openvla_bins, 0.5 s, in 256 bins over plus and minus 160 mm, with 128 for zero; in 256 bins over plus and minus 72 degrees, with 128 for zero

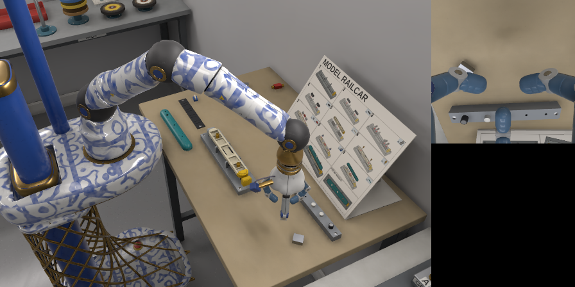R 180 166 1104, 3 73 68, 14 -67 73, 38, tips 0 -27 133, 24 14 133, -23 13 133. Base. Camera 950, -3 -74 -67

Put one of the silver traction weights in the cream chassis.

153 182 123 127 108 110 69 128 128 128 128 128 128 128 128 128 128 128 128
